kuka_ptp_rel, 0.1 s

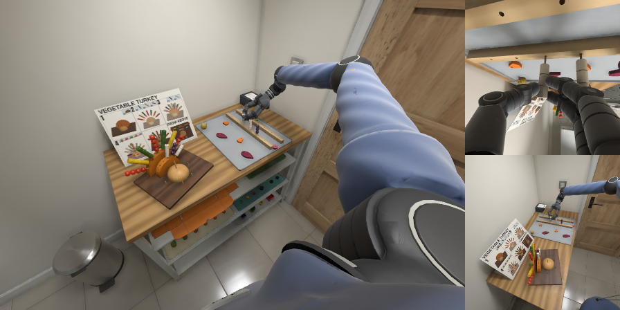R joints 96 55 -123 50 -46 73 -64, 897 -602 99, 15 80 -58, -99 17 -2, 9, tips 0 -16 176, 15 14 177, -15 16 178. Torso joints 706. Base. Camera 128 -52 666, 62 -37 -70, -51 -86 0

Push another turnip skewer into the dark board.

PTP_REL {A1 1.22, A2 0.21, A3 -0.56, A4 0.51, A5 -0.55, A6 0.09, A7 0.09}
GRIP(0.0)
